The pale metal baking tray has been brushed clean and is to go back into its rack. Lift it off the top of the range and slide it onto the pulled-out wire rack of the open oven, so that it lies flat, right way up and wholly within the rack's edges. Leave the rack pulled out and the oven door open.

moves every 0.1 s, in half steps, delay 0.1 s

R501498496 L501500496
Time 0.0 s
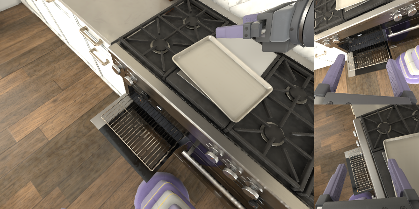C566 R540548314454563562582505557068e608540260 L481565230552559561546542421068e450577162

R501502498
R501514506498502499500 L500498497
R503536517496504495500e493510513
R506560529494506491500e490516517
R510584534490508486500e488520521
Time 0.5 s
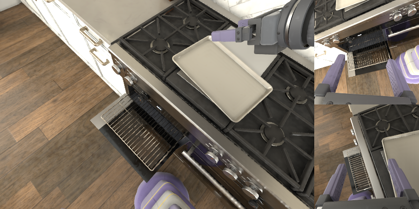C566 R540553317456566562584504555068e607541261 L481565230552559561546541421068e450577162

R513608534488508482500e485524524
R517624532489506477500e485526524
R522634521491502471500e483526524
R527636510491500469500e483526524
R530632499492496467500e481524523
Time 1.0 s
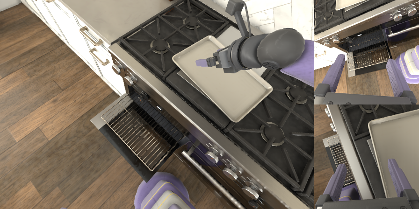C566 R545586326474579556585491551068e604547266 L481565230552559561546541421068e450577162

R533620492494492467500e480520520
R532600486497492470500e483518517
R527576483496492478500e485516514
R520552485497492483500e489512509
R513528489498496489500e493508507
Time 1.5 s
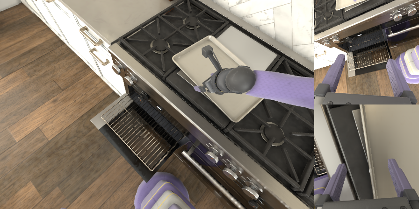C566 R553614324492586551577473558068e600552270 L481565230552559561546541421068e449577162

R505508493e494504505
Re498502503
hold
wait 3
R501496496
hold
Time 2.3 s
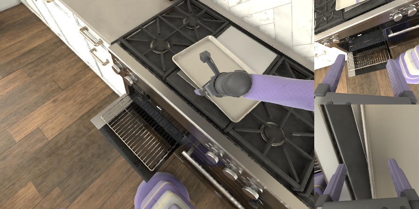C566 R554617323495586550575471559068e599552271 L481565230552559561546541421068e449577162

R501496496
hold
hold
R500500497500498500460
R499512504500498500460
R498526513500500500460
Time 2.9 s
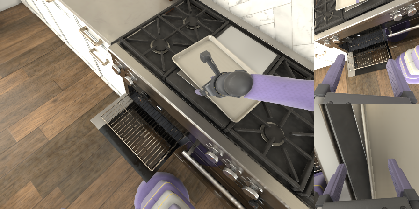C566 R554617324494586550575471559061e599552271 L481565230552559561546541421068e450577162

R497534518500500500465
R496536519
R497532518
R498526513
R500520510
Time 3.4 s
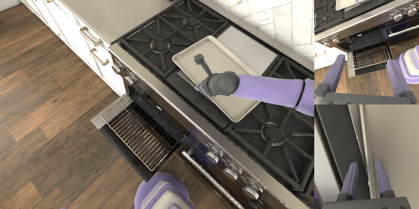C566 R553627329494587550575471560028e594557274 L481565230552559561546541421068e449577162

R501514506
R500506500
hold
R500498497
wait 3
R501500498
